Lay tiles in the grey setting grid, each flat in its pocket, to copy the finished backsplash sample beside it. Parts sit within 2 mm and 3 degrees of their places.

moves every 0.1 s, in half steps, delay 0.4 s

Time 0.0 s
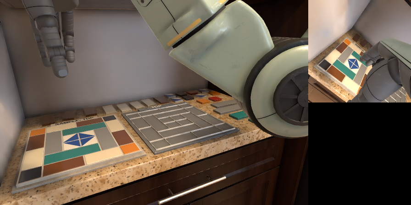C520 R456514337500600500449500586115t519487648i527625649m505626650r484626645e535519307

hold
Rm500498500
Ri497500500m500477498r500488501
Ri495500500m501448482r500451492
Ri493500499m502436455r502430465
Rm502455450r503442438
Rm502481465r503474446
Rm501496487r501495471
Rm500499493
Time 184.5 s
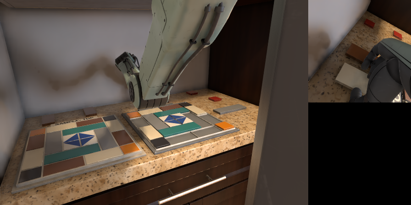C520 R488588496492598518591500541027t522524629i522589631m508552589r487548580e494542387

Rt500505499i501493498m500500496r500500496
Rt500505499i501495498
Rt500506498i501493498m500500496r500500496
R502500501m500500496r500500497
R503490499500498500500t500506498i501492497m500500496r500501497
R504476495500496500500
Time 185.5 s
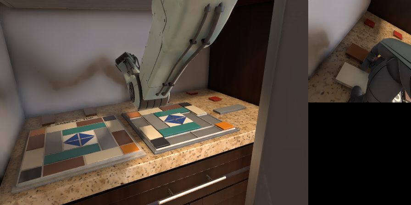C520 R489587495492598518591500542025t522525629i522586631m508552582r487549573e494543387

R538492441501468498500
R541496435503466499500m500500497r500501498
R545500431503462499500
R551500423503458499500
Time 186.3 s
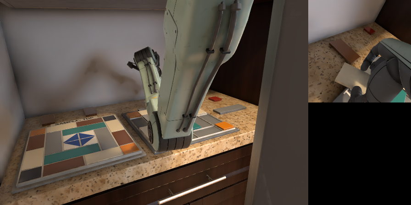C520 R503580472486598517565496576025t522525629i523586631m508554576r486551568e511566358

R556500412504452502500t500510496m500501500r500501499
R555500415504454502500
R554502417503454504500
R555502420503456504500
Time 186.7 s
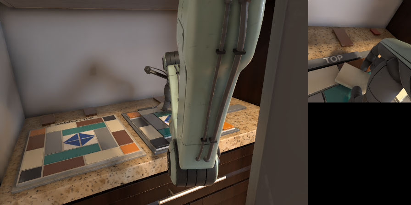C520 R516580452480597514533493594025t522525629i523586631m508553576r486551568e520573338

R556502418501456503500
R555502420500454504500
R548504430500460504500
R539504443499468502500
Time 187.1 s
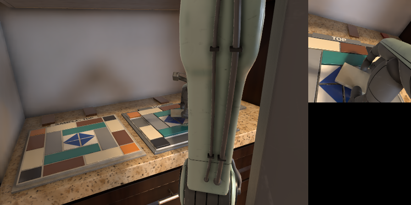C520 R527580433475596510498489599026t522525629i523586631m508554576r486552567e523575328

R526504459497476501500
R519504476496486503500
R510504489497494501500
hold
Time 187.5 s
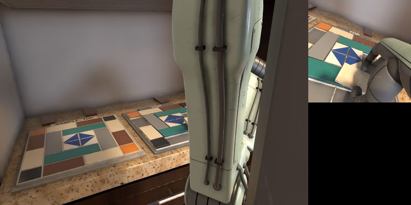C520 R538580416471595504468486594026t522525629i523586631m508554576r486552567e527575327

R500500500497498501500
R500498500
hold
R500500500
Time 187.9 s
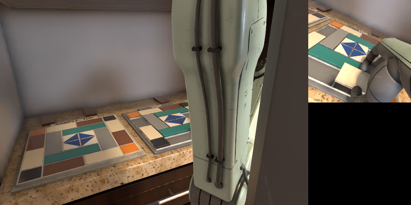C520 R541581411470595501460486590026t522525629i523586631m508554576r486552567e528574327

R500506500
R500514500
R500516500
R499516497
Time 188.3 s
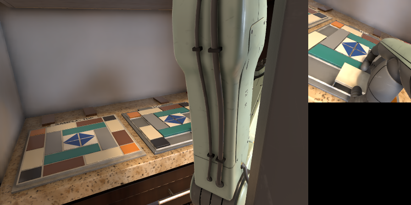C520 R541581411469595500459487590026t522525629i523586631m508554576r486552567e529574328

R499512497501502498500
R500508500
hold
R502502501
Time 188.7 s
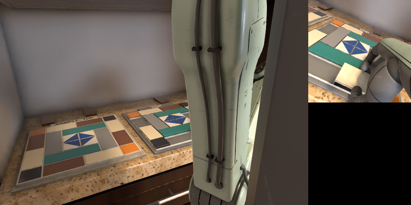C520 R541584411469595500459487590026t522525629i523586631m508554576r486552567e527575326

R504502500
R507502499t500507498i501491497
R504500502490500497500t500503499i500497499
R501502503483500494500t500499500i500501500
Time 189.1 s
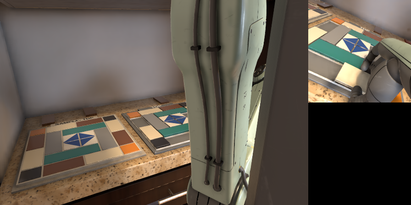C520 R541585411470595501459487590026t522526629i523586631m508554576r486552567e527575326

R501500503487500494500
R499498502t500498500i500501500
R498498499t499497500i499503500m500499503r500499502
Rt499497502i499504501m500498508r500498506
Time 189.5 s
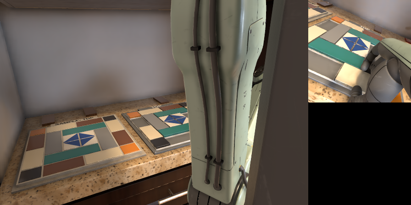C520 R542586411472596496459492591025t523526629i522586631m508554576r486552567e528574328

Rm500498509r500499506
Rm500499508r500499507
R500498500m500500505r500499506
R500490500
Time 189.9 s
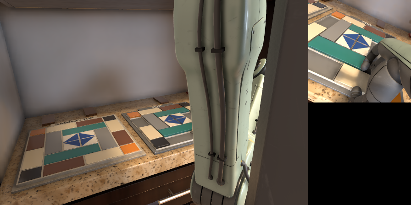C520 R542586411473596492459496591029t522523629i522589631m508554578r486551569e529574329

R503480504r500499502
R513476520m500500501r500499501
R526480537
R540486555499498497500m500500501r500500501
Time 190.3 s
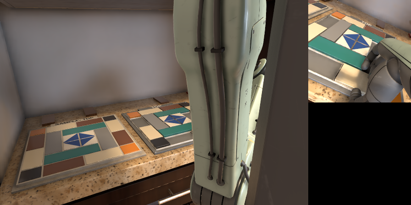C520 R542586411473596492459496591031t522522631i522591632m508552588r487549577e529574329

R547490568500498496500
R552494576500500496500
R555498578500500496500
R557500579502500496500
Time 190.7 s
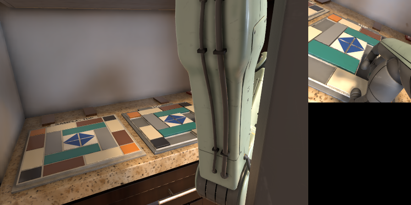C520 R546581416474596492459496591031t522522631i522591632m508552589r487548579e535572338

R557500579503500495500
R557500579
R555500578503502495500
R554502575501502494500
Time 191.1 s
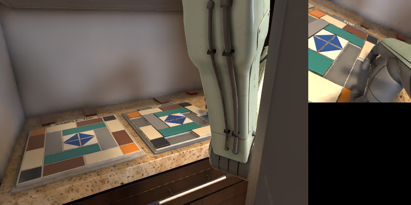C520 R558580433476597491458498591031t522522631i522591632m508552589r487549580e546564353

R552502572501500494500
R544504561503500495500
R533508547
R523510531
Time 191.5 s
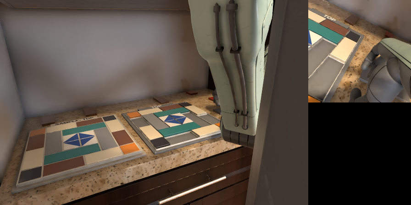C520 R571580451479597491458499591031t522522631i522591632m508552589r487549580e555554367

R514508518
R505506507
R501502503502500496500
hold
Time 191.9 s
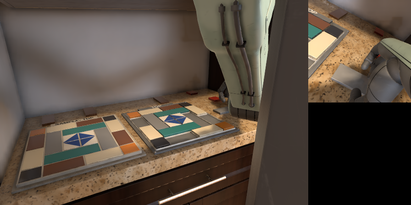C520 R580581464481598490457500590031t522522631i522591632m508552589r487549580e560544375

hold
R500514500500502500500
R502526501
R500526500500502500500
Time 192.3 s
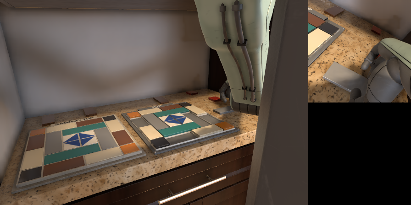C520 R581582465482598491457500590031t522522631i522591632m508552589r487549580e561544376

R500518500t500501498i500498498
R500510500t501505498i501495498
R500506500
Ri500495500
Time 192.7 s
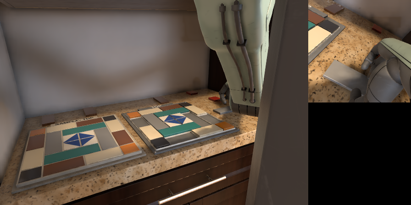C520 R581586465482598491458500591031t522522631i522591632m508552589r487549580e560545375

Ri500500501
Rt499499501i500498500
Rt499501500i500497499m500500498r500500498
Rt500503499i501494499m500500497r500500497
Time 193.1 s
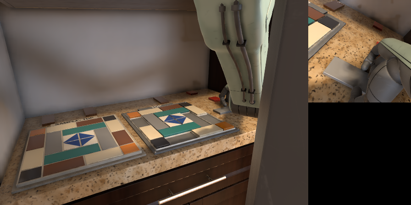C520 R581588465482598492459500591025t522525629i522587630m508552589r487549580e560545375

Rm500500497r500500497
R500498500m500500497r500501497
R498490499t501505498m500500497r500501497
R496480498500504500500i501494498m500500497
R486470491500514500500t500507498i501492498m500501497r500500498
R473468482497526501500
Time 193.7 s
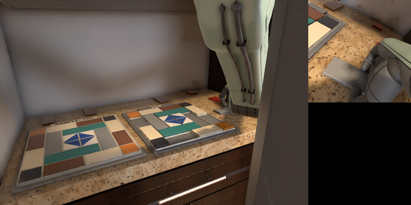C520 R581588465482598492459500591025t522525630i522586631m508552586r487549576e560545375

R463476475496536500500t500508498i501491497m500500498r500501498
R458482473496542500500
R456488472496544500500t500509497i501490496m500500498r500501498
R454494471496544500500
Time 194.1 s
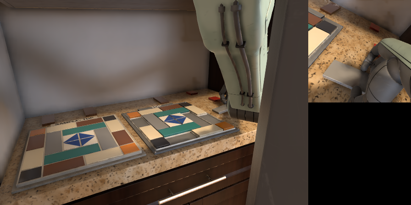C520 R578583463481598493469501595025t522525629i522586631m508553582r487549573e556550371

R454498471495546502500t500510496i502489495m500501497r500500498
R454498471496546503500
R454498471496544503500t500511496i502487495m500501498r500501498
R455500469495544502500
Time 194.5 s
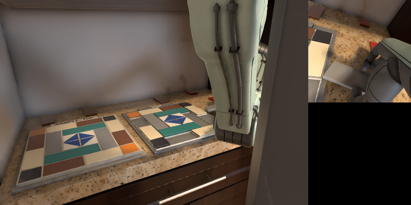C520 R568580457479598497503504600025t522525630i522586631m508553580r486551571e545561361

R457500470495546502500
R456500472496546503500
R454500471496546503500m500500499r500500499
R454502471494546504500
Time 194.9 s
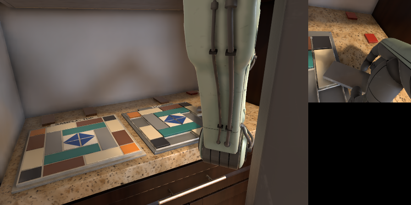C520 R558580451478597502538506592025t522525630i522586631m508554577r486552569e534567352

R454502471496544505500
R456502472496544503500
R461502474496540503500
R466502479496532503500
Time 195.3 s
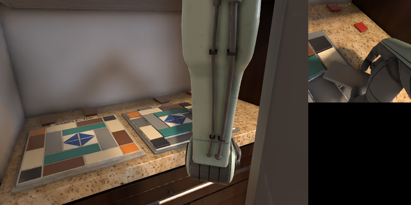C520 R548580444477597509568510572026t522525630i522586631m508554576r486552568e526571346

R474502485496522503500
R483502489498514504500
R494502495499508502500
R498500499
